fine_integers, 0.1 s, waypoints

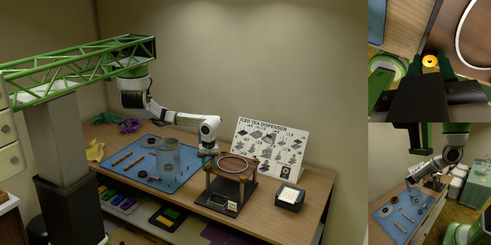R 571 -242 170, -1 0 -100, 54 -84 0, 36. Base. Camera -685 -869 1073, 77 47 -42, 51 -86 -2
57141,-24182,16990,30120,8861,-144,3573,0,0,0

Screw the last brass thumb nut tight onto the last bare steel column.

57198,-24184,17001,29806,9903,-54,3573,-31,-18,-3
